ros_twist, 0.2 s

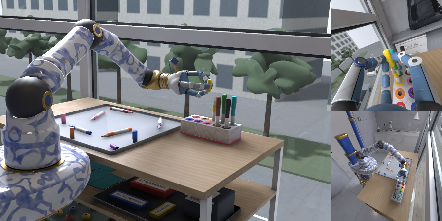R 679 -73 957, 29 -96 1, -56 -18 -81, 8, tips 0 -9 144, 16 11 147, -8 1 141. Base. Camera -383 -937 1222, 68 69 -25, 71 -70 2

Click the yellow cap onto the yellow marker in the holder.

twist: {linear: {x: 0.047, y: -0.056, z: -0.028}, angular: {x: -0.09, y: 0.02, z: -0.04}}
gripper: {position: 0.000}
thumb: {thumb_x: 0.000, thumb_y: 0.000, thumb_z: 0.000}
index: {index_x: 0.000, index_y: 0.000, index_z: 0.000}
middle: {middle_x: 0.000, middle_y: 0.000, middle_z: 0.000}
cmd_vel: {linear: {x: 0.000, y: 0.000}, angular: {z: 0.00}}
